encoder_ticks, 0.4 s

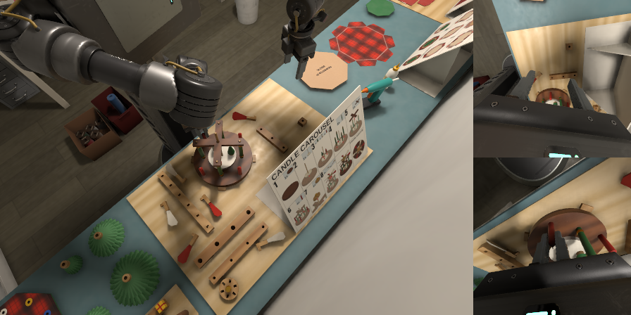R joints 80 -17 -133 124 -74 -33 76, 279 -63 84, 20 -7 -98, 37 93 0, 13. L joints 113 33 -122 122 -64 6 58, 449 240 280, 0 -1 -100, 89 -45 0, 66. Torso joints 824. Base. Camera 712 -303 877, -31 28 -91, 77 63 -7
2964,1850,538,3457,1211,1673,2909,13,3331,2426,661,3440,1321,2119,2712,66,824,0,0,2048

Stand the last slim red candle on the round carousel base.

2954,1855,533,3444,1217,1667,2894,0,3331,2425,661,3439,1321,2119,2711,66,824,0,0,2048
